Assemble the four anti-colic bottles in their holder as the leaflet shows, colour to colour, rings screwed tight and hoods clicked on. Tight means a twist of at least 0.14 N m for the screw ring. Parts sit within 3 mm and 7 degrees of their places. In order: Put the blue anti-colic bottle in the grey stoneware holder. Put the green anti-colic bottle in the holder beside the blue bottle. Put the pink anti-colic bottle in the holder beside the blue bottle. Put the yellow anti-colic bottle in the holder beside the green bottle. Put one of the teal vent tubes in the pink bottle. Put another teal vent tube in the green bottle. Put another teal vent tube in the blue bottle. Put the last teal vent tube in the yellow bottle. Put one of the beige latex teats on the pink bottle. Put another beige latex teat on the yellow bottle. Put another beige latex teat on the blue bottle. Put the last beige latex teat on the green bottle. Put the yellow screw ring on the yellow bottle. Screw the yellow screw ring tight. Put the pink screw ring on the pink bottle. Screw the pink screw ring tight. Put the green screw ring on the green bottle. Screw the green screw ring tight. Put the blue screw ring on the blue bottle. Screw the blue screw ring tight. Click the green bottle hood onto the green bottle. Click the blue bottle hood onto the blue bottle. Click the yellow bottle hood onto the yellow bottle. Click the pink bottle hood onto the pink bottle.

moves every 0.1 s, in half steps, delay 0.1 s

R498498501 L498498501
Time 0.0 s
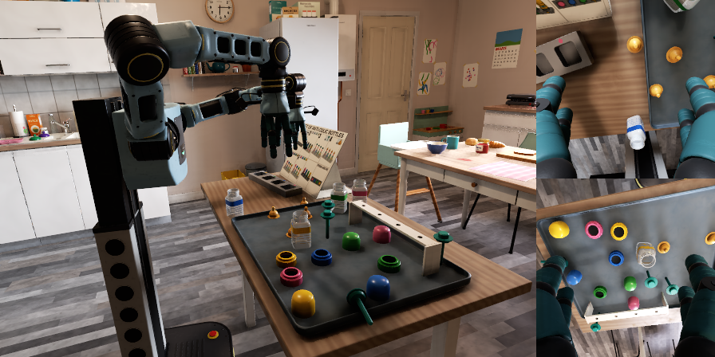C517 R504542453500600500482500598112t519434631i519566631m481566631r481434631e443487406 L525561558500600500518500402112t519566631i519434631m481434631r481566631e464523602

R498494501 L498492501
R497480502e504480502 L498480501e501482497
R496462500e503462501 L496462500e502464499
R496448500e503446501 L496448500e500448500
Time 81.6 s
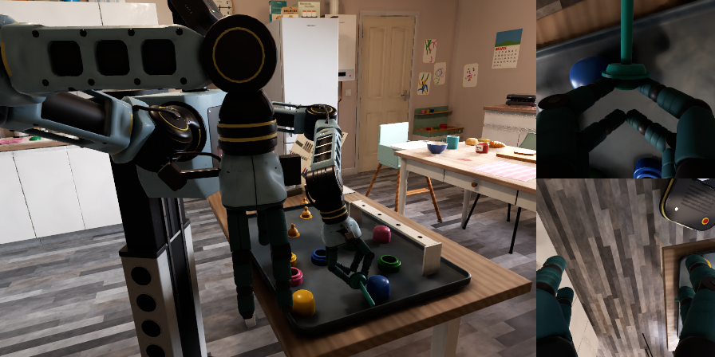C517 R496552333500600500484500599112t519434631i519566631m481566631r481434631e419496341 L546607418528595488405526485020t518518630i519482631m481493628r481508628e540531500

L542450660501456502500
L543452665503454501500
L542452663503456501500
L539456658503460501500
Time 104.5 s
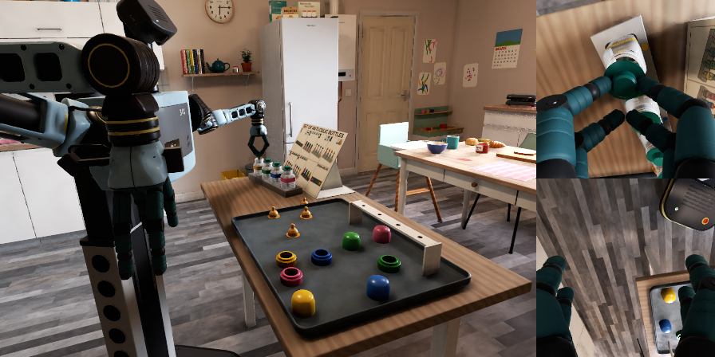C517 R460551350500600500484500599112t519434631i519566631m481566631r481434631e384497358 L486590648501600496599500515024t518519631i519479631m481492627r481508627e433541595

L499522498
hold
hold
hold
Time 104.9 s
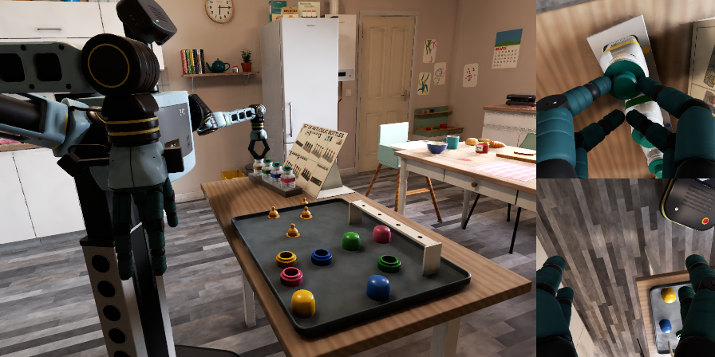C517 R460551350500600500484500599112t519434631i519566631m481566631r481434631e384497358 L486593647501600496599499515024t518519631i519479631m481492627r481508627e433542595

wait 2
L499502498
L501502497
hold
L501500497
hold
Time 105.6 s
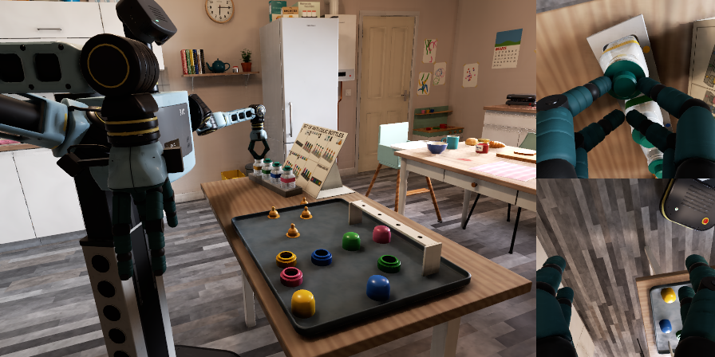C517 R460551350500600500484500599112t519434631i519566631m481566631r481434631e384497358 L486593647501600496599499515024t518519631i519479631m481492627r481508627e432542595

hold
Lm500499500r500501500
Lt500495498i500510497m500495502r500504502
Lt500502499i500502499m500488503r500512503
Lt500506500i500496500m500485504r500516504
Lt500507500i500495500m500487503
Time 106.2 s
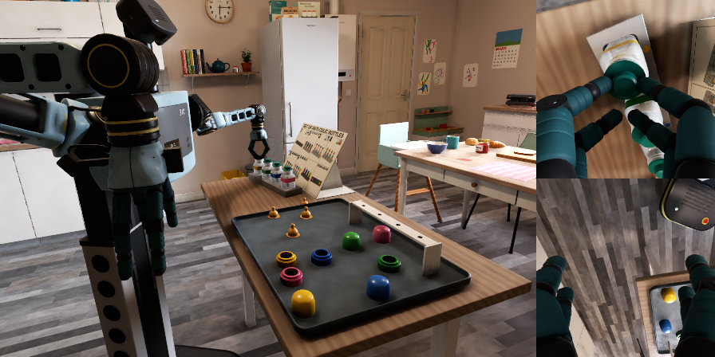C517 R460551350500600500484500599112t519434631i519566631m481566631r481434631e384497358 L486593647501600496599499515025t518520631i519479631m481485629r481515629e432542595

Li500494500
Lt500502500i500495500m500496500r500504500
hold
L497498499
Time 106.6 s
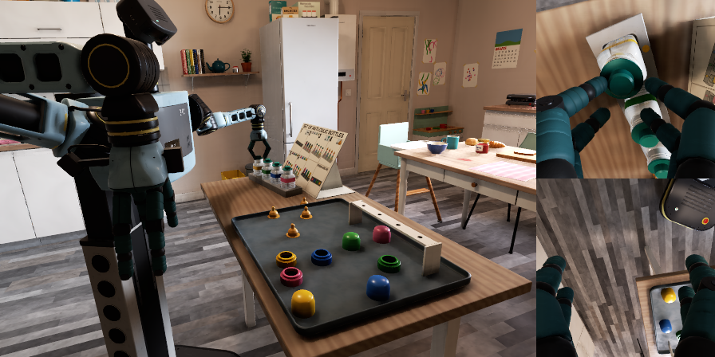C517 R460551350500600500484500599112t519434631i519566631m481566631r481434631e384497358 L487593647501600496599499515036t518526631i519474631m481475631r481525631e432542595

L497482499
L499464498
L499440498i500501500
L499428498
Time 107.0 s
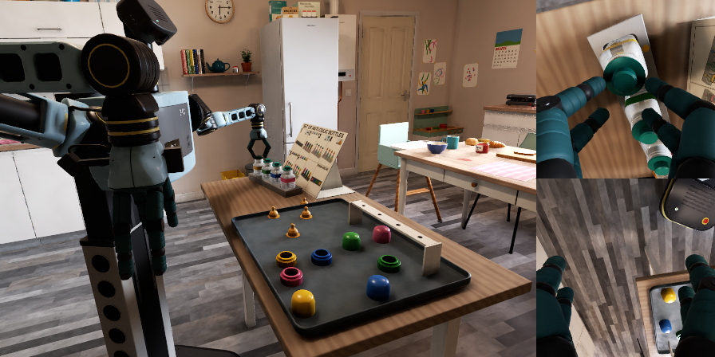C517 R460551350500600500484501599112t519434631i519566631m481566631r481434631e384497358 L486590647502600496599499515037t518526631i519473631m481474631r481526631e432541595

L499428498
L499440498i500501500
L499462498
hold
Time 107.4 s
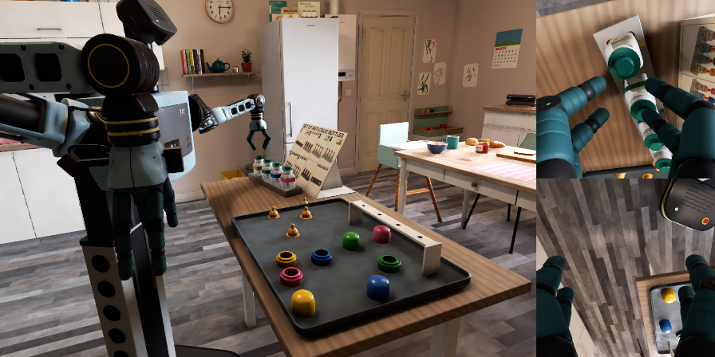C517 R460551350500600500484500599112t519434631i519566631m481566631r481434631e384497358 L486579647502600496599499515036t518526631i519474631m481474631r481526631e433539596

hold
hold
hold
L501498497
L512498493502504499500
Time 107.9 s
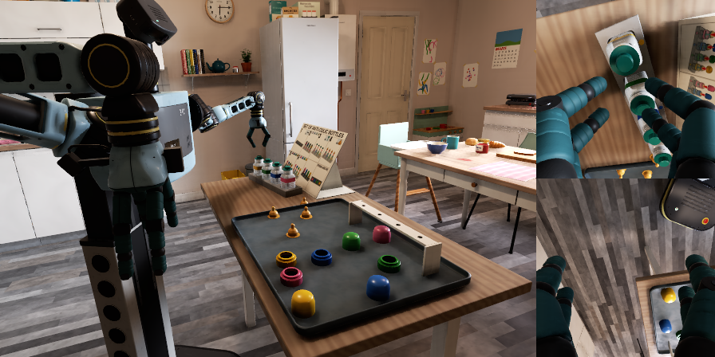C517 R460551350500600500484500599112t519434631i519566631m481566631r481434631e384497358 L486577647502600496599499515036t518526631i519474631m481474631r481526631e434538596

L531498482501512497500e513506499
L555498468500524496500e525508499
L582496450500538493500e534510499
L604490433502548492500e541504499
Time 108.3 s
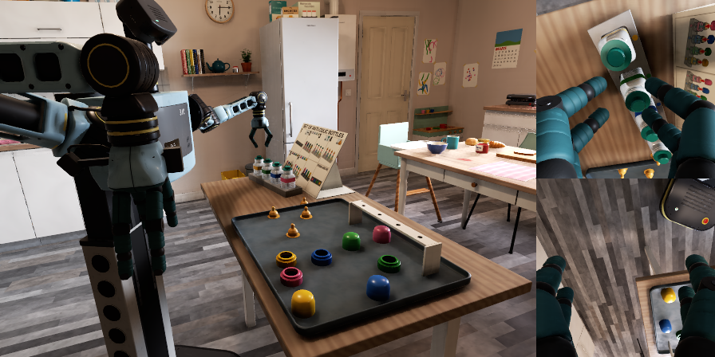C517 R460551350500600500484501599112t519434631i519566631m481566631r481434631e384497358 L492577644503600496600498506036t518526631i519474631m481474631r481526631e437539596

L623480413504560491500e548496500
L635470394507570489500e555492498
L641456376509580488500e561484497
L637444362513586486500e565478497
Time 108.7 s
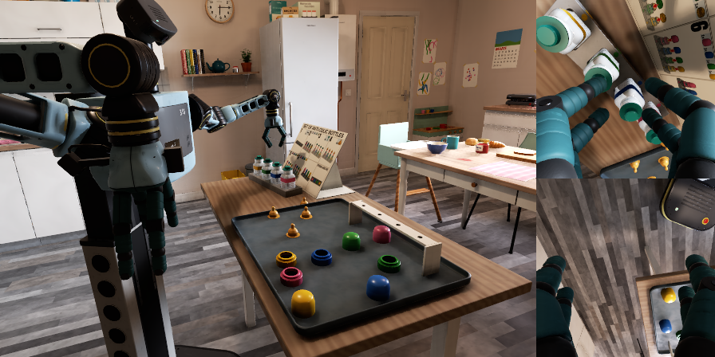C517 R460551350500600499484501599112t519434631i519566631m481566631r481434631e384497358 L512574630506600498596494472036t518526631i519474631m481474631r481526631e446538595

L627434352515590486500e560468495
L608426347520594486500e551458496
L584424350522596490500e544448495
L557426358525594492500e530442496
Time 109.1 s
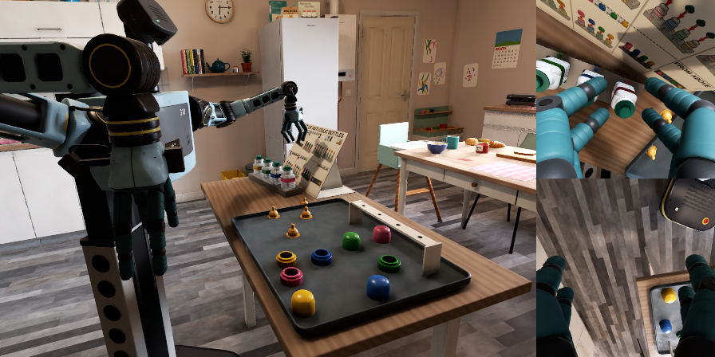C517 R460551350500600499484501599112t519434631i519566631m481566631r481434631e384497358 L533564606512599503569494428036t518526631i519474631m481474631r481526631e455531595

Re500500500 L526434374526590497500e518438499
L501446393528584500500e503434501
L476462415526578506500e485436502
L452478438525570511500e470442504
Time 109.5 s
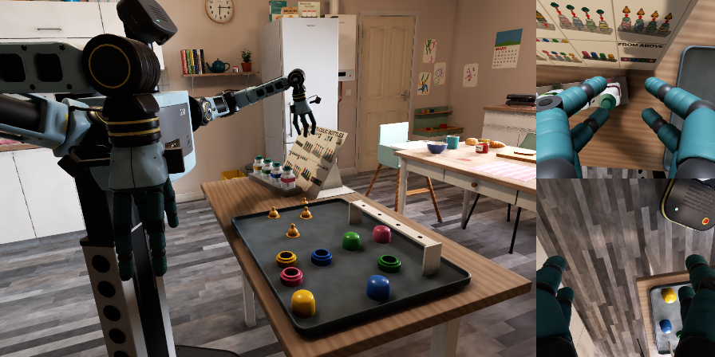C517 R460551350500600500484500599112t519434631i519566631m481566631r481434631e384497358 L538554585517598512526508404036t518526631i519474631m481474631r481526631e456520594

L434494458519562517500e455450506
L418510471513552518500e443458505
L408522482508546521500e434470506
L404534486500540521500e431484505
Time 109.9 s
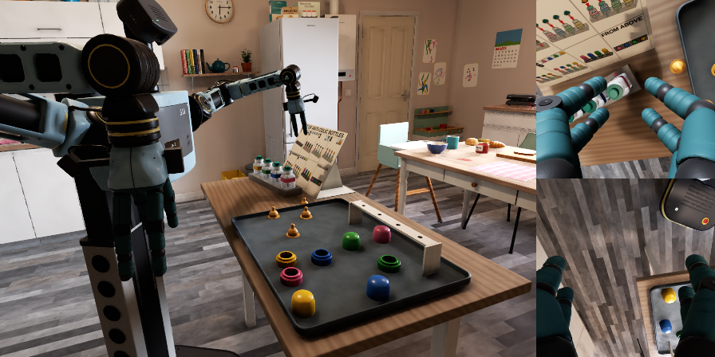C517 R460551350500600500484500599112t519434631i519566631m481566631r481434631e384497358 L528553578515597519491520402036t518526631i519474631m481474631r481526631e448512595

L404542486494534522500e431498505
L407546483489528520500e433508504
L413548477483526519500e435516503
L420546475481522516500e443520501
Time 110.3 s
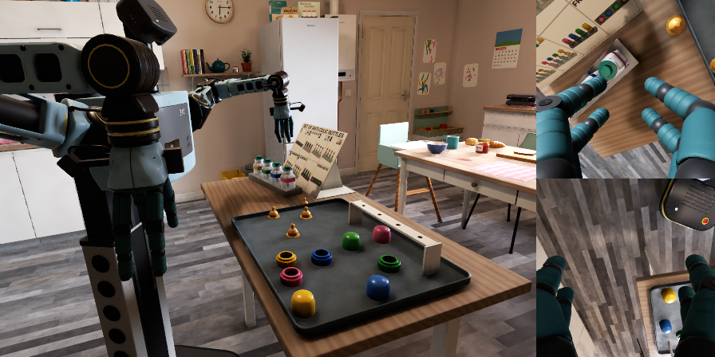C517 R460551350500600500484500599112t519434631i519566631m481566631r481434631e384497358 L513560576508599514470516406036t518526631i519474631m481474631r481526631e436512596

L433540472480520514500e450524501
L443534470483516510500e461524500
L457528474484512509500e472522500
L469520479490508506500e481516499
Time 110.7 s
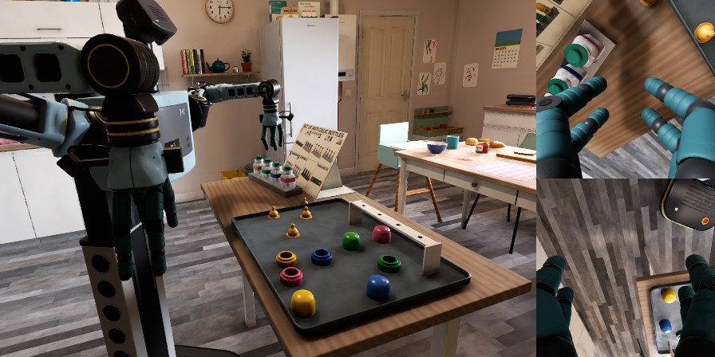C517 R460551350500600500484500599112t519434631i519566631m481566631r481434631e384497358 L502566571502600504460505409036t518526631i519474631m481474631r481526631e429516596

L481512488493506504500
hold
hold
hold
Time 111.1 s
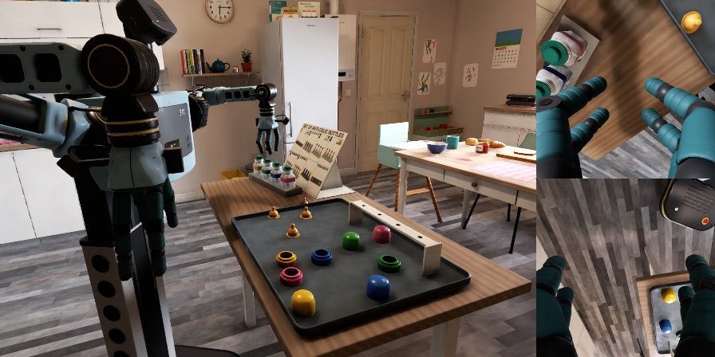C517 R460551350500600500484500599112t519434631i519566631m481566631r481434631e384497358 L499568569500600500456500410036t518526631i519474631m481474631r481526631e428517596

hold
L503508477t500503500i500497500m500497500r500503500
L507520452
L513536414m500497500r500503500
L518550388
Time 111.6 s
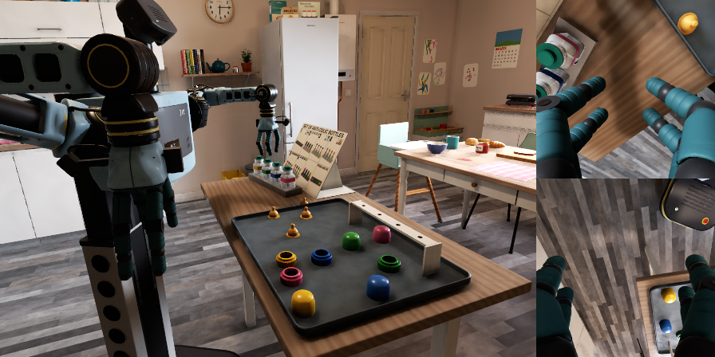C517 R460551350500600500484500599112t519434631i519566631m481566631r481434631e384497358 L500570565500600500456500410040t518528631i519472631m481472631r481528631e432517597

L521558365
L523562357
L525562351
L524562350
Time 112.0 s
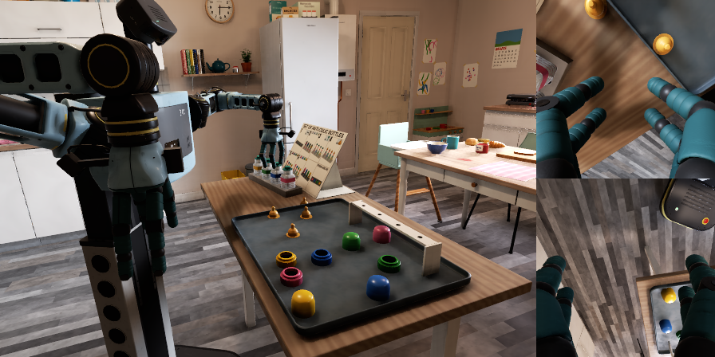C517 R460551350500600500484500599112t519434631i519566631m481566631r481434631e384497358 L503580544499600501456501410041t518529631i519471631m481471631r481529631e452523596

L523562348e647558447
L521564349e642564427
L522562351e633562414
L522564351497500499500e620564400
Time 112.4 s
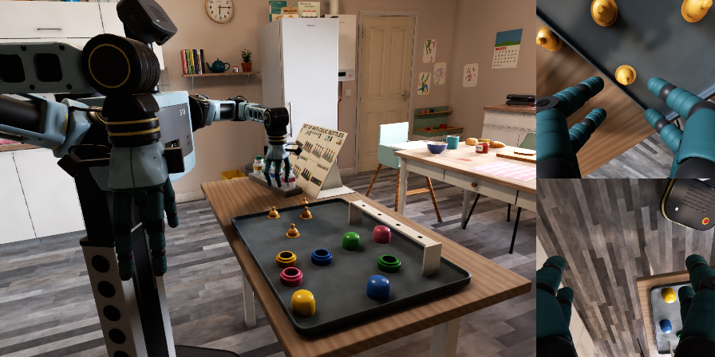C517 R460551350500600499484501599112t519434631i519566631m481566631r481434631e384497358 L507590519499600501456500410041t518529631i519471631m481471631r481529631e476533585

L521566356
L519568369
L514568404
L506562443
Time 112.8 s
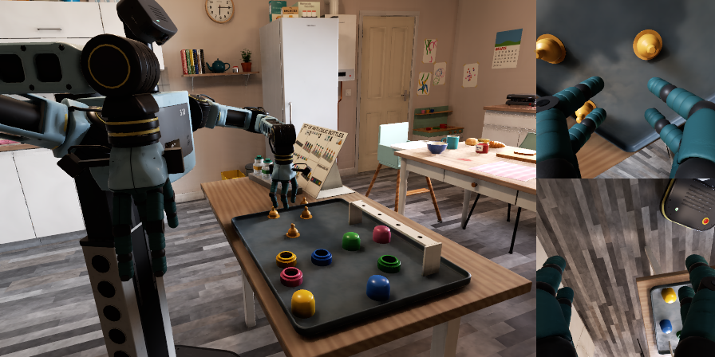C517 R460552350500600500484500599112t519434631i519566631m481566631r481434631e384497358 L511601496498600501457500410041t518529631i519471631m481471631r481529631e491543568

L502544476
hold
hold
hold
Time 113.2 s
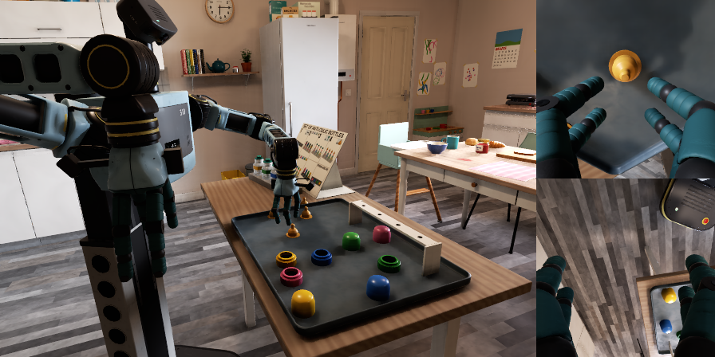C517 R460551350500600500484500599112t519434631i519566631m481566631r481434631e384497358 L511608491499600500457500410041t518529631i519471631m481471631r481529631e492546565

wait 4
L499498503
hold
L499498503
hold
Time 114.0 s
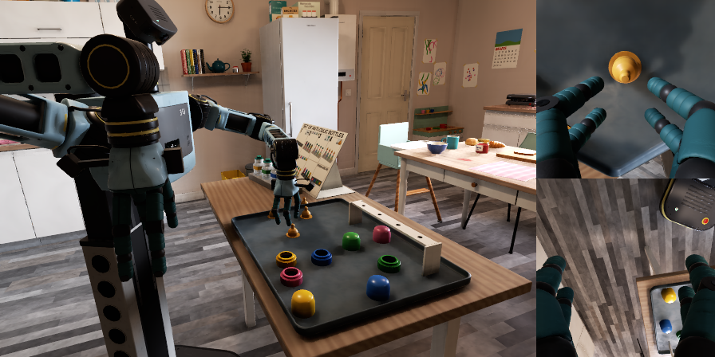C517 R460551350500600500484500599112t519434631i519566631m481566631r481434631e384497358 L512608491499600500457500410041t518529631i519471631m481471631r481529631e492546565

hold
L498518504499500498500
L496536505
L496548505501500497500
L497550502
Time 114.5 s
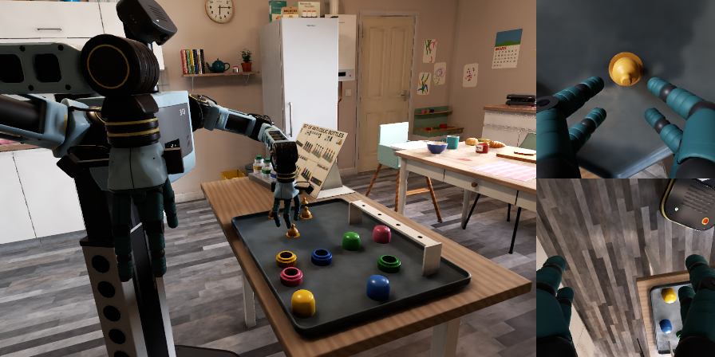C517 R460551350500600500484500599112t519434631i519566631m481566631r481434631e384497358 L511612491500600500457500410041t518529631i519471631m481471631r481529631e491547565

L497542502
L498532501
L498520501
hold
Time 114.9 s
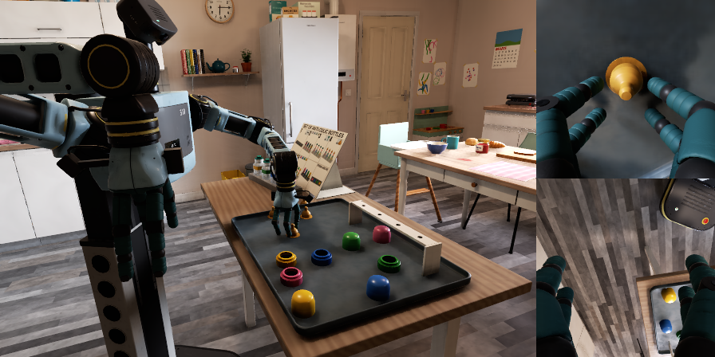C517 R460552350500600500484500599112t519434631i519566631m481566631r481434631e384497358 L511619492500600500457500410041t518529631i519471631m481471631r481529631e491549564

hold
Lt500494500i500506500m500506500r500494500
Lt500488500i500512500m500512500r500488500
hold
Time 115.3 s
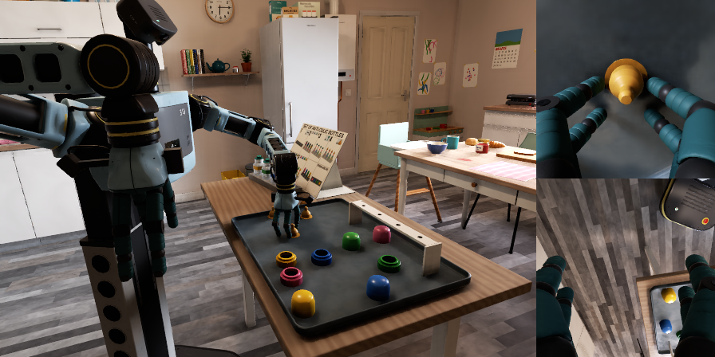C517 R460551350500600500484500599112t519434631i519566631m481566631r481434631e384497358 L511619491501600500457500410032t518523631i519476631m481476631r481524631e491550564

Lt500497499i500505499m500505499r500495499
Lt500496498i500510497m500506498r500494498
Li500510496
Lt500492498i500512496m500507498r500493498
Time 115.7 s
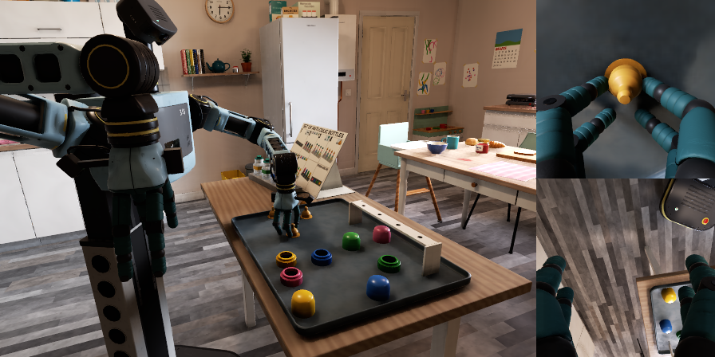C517 R460551350500600500484500599112t519434631i519566631m481566631r481434631e384497358 L511619491501600500457500410029t518523631i519478631m481484630r481516630e491550564

hold
Lt500491498i500511497
hold
hold
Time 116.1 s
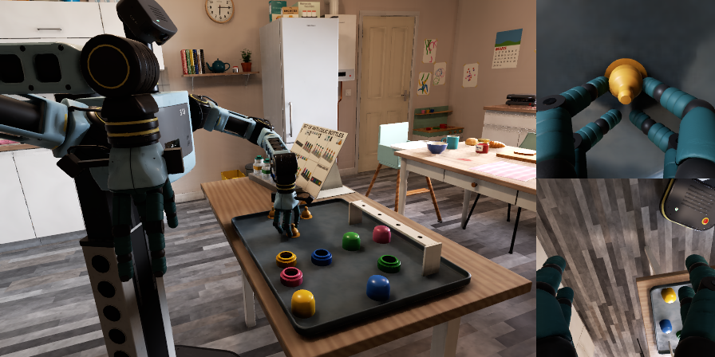C517 R460551350500600500484500599112t519434631i519566631m481566631r481434631e384497358 L511619491501600500457500410028t518522631i519478631m481489628r481511628e491550564

L499476505
L498454513500498500500
L500436544500488500500
L499432582500476500500
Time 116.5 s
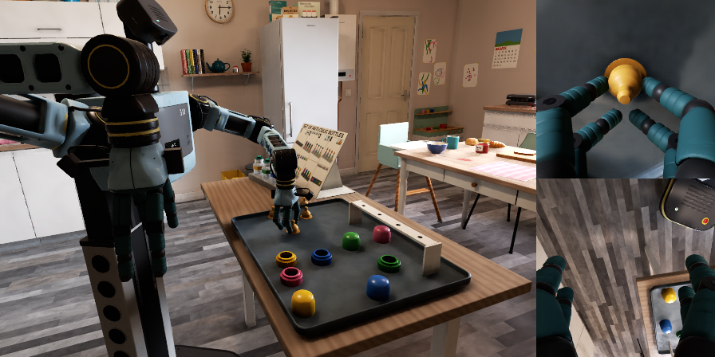C517 R460552349500600500484500599112t519434631i519566631m481566631r481434631e384497358 L511613493501600500458500409028t518522631i519477631m481489628r481511628e490547566

L501436617500464500500
L502444642501454502500
L500450655501446502500
L501454661501440502500
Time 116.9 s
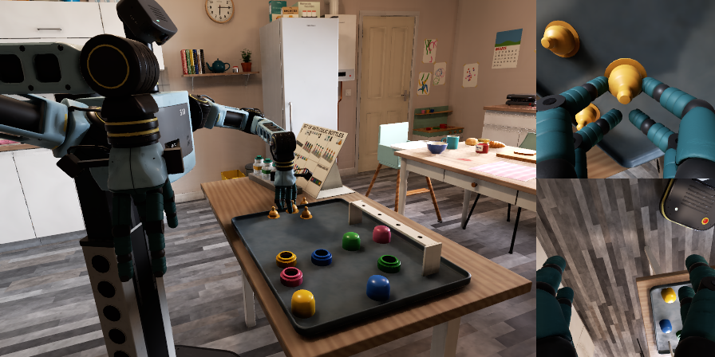C517 R460551350500600500484500599112t519434631i519566631m481566631r481434631e384497358 L512604514501600500480500402028t518522631i519477631m481489628r481511628e478538582

L501454661501436502500
L501454661501434502500
L501454661501432502500
L501454661501432502500
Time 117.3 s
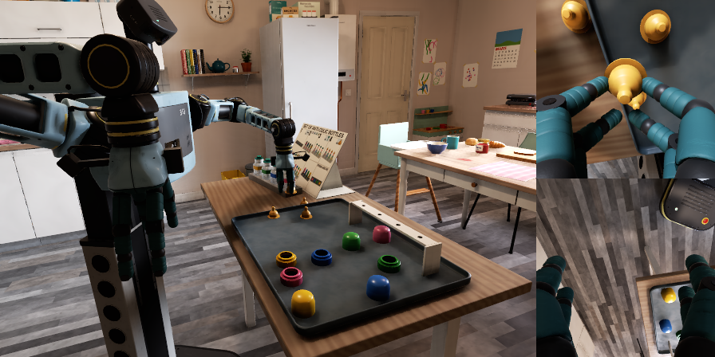C517 R460551350500600500484500599112t519434631i519566631m481566631r481434631e384497358 L513596540500600500517500401028t518522631i519477631m481489628r481511628e460527593

L501454661501432502500
L503452660502434499500e414464515
L500454660502438499500
L501456657503444501500
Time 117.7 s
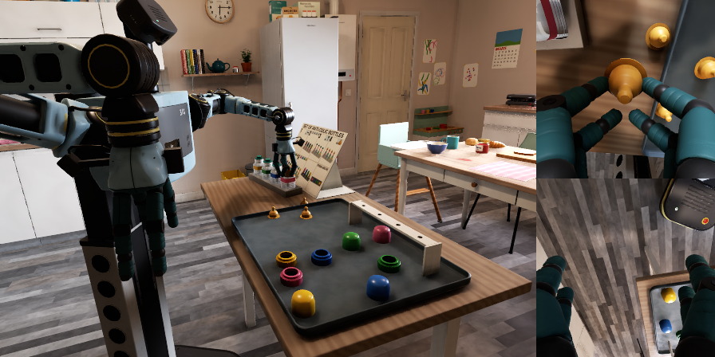C517 R460551350500600500484500599112t519434631i519566631m481566631r481434631e384497358 L514589566500600500552499414028t518522631i519477631m481489628r481511628e445520597

L499464646501452502500
L501474629501462502500
L499498593502474499500
L499518558502486499500
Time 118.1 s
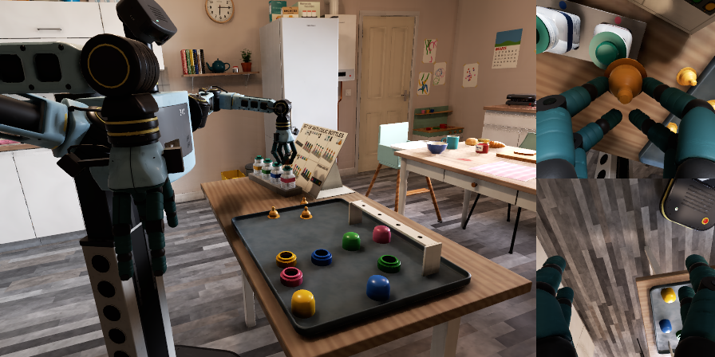C517 R460551350500600500484500599112t519434631i519566631m481566631r481434631e384497358 L514584588500600499571500429028t518522631i519477631m481489628r481511628e439518597

L500522528
L499514510
hold
hold
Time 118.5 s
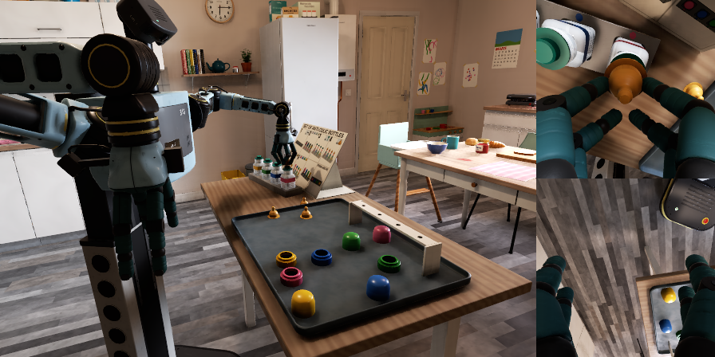C517 R460551350500600500484500599112t519434631i519566631m481566631r481434631e384497358 L515587591500600500572500431028t518522631i519477631m481489628r481511628e440518597

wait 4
L498498497
hold
hold
hold
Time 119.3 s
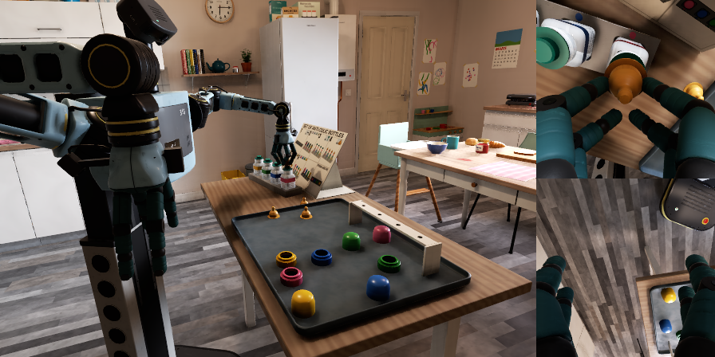C517 R460551350500600500484500599112t519434631i519566631m481566631r481434631e384497358 L515587591500600500572500431028t518522631i519477631m481489628r481511628e440518597

L500510500
L500522500
L500528500501500502500
L500528500
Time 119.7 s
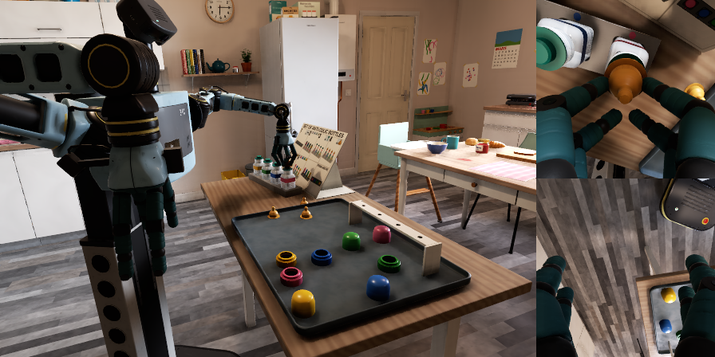C517 R460551350500600500484500599112t519434631i519566631m481566631r481434631e384497358 L515590591500600500572500431028t518522631i519477631m481489628r481511628e440518597

hold
L498510501
hold
hold
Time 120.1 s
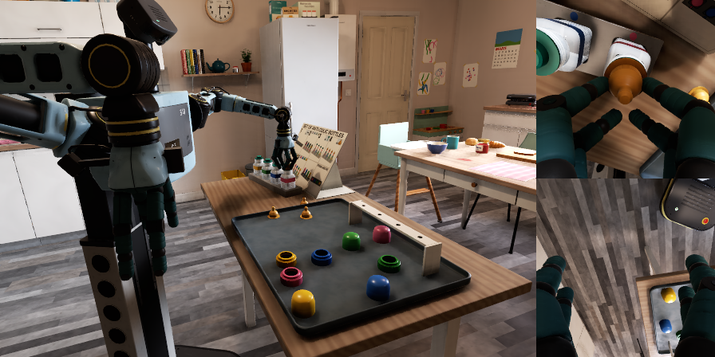C517 R460551350500600500484500599112t519434631i519566631m481566631r481434631e384497358 L515592591499600500572501431028t518522631i519477631m481489628r481511628e441519597

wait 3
Lt500495499i500509498
Lt500498499i500503499
Lt500501500i500499500m500499500r500501500
Lt500503500i500497500m500497500r500503500
Lt500505500i500495500m500494500r500506500
Lt500508500i500492500m500486502r500514502
Lt500505500i500496500m500486502r500514502
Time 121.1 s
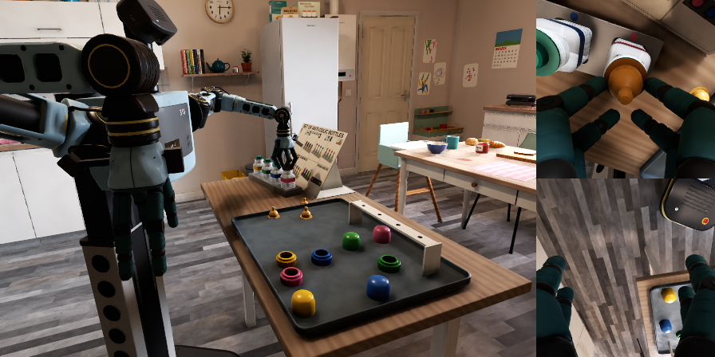C517 R460551350500600500484500599112t519434631i519566631m481566631r481434631e384497358 L515592591499600500572501431039t518527631i519472631m481483629r481517629e441519597

Lt500502500m500489502r500511502
L499494498m500494501r500506501
L499474498m500497501r500503501
L500448496500502500500m500498501r500502501
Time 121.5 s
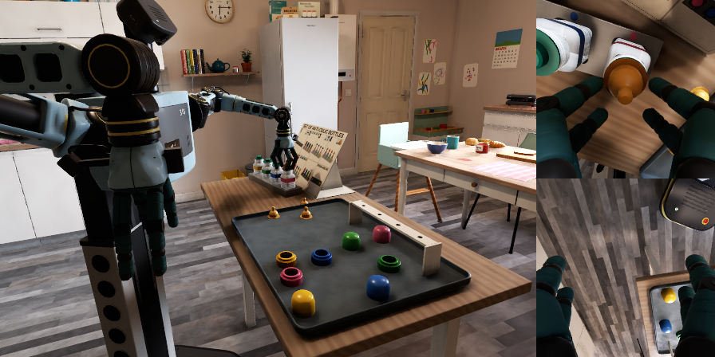C517 R460551350500600500484500599112t519434631i519566631m481566631r481434631e384497358 L515591591499600500572501431043t518530631i519470631m481473631r481527631e441519597

L503424489500520500500
L508418474500544500500m500499500r500501500
L519446452500572500500
L528484433500596500500
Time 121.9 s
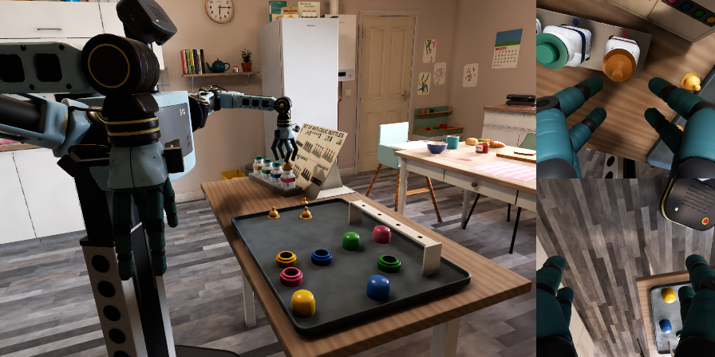C517 R460551350500600500484500599112t519434631i519566631m481566631r481434631e384497358 L516580587500600501557501418043t518529631i519470631m481471631r481529631e441518597

L533522425500612500500
L535546424498622501500
L531558429498626501500
L528562433497630499500
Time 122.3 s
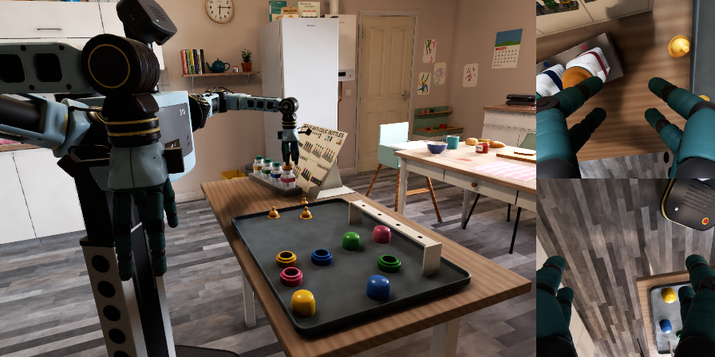C517 R460551350500600500484500599112t519434631i519566631m481566631r481434631e384497358 L522585575499600501495501400043t518529631i519470631m481471631r481529631e449521596

L528564433499630498500
L528568433499630498500
L531576429499628498500
L529582430498620501500
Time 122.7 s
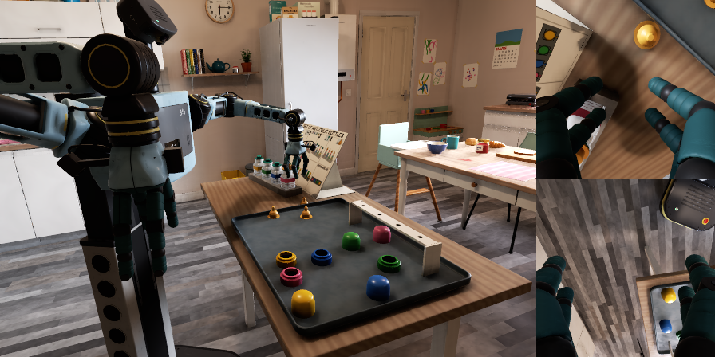C517 R460551350500600500484500599112t519434631i519566631m481566631r481434631e384497358 L527597564500600501429500430043t518529631i519470631m481471631r481529631e458527594

L522582446498592501500e552530482
L512572465499560498500e537522483
L504548484
hold
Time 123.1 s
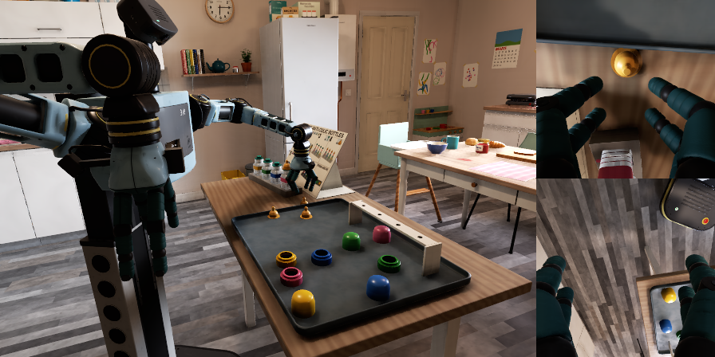C517 R460551350500600500484500599112t519434631i519566631m481566631r481434631e384497358 L530609557500600500406500465043t518529631i519470631m481471631r481529631e465531591

hold
hold
L500500500500500500500
hold
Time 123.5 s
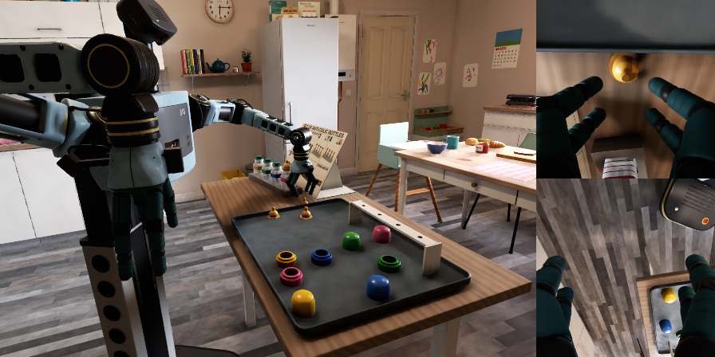C517 R460551350500600500484500599112t519434631i519566631m481566631r481434631e384497358 L530610557500600500406500466043t518529631i519470631m481471631r481529631e465532591

hold
hold
L498514501
L498532501
L497544499
